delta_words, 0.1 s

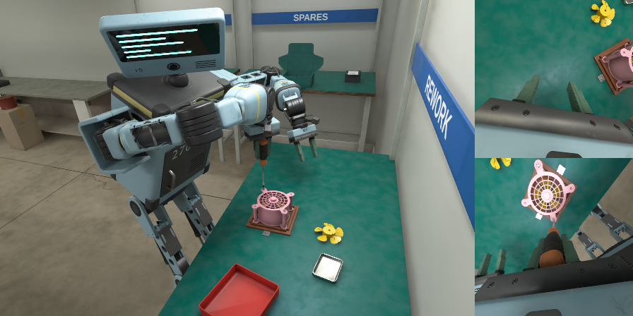R 56 520 955, -1 100 3, -93 0 -37, 30. L 252 625 1105, 22 87 -43, -89 0 -46, 55. Base. Camera 751, -3 49 87, 100 6 0

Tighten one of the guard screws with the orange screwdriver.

R left 1 up 1 ccw 27 tipleft 1 close 30 L right 0 B500500500
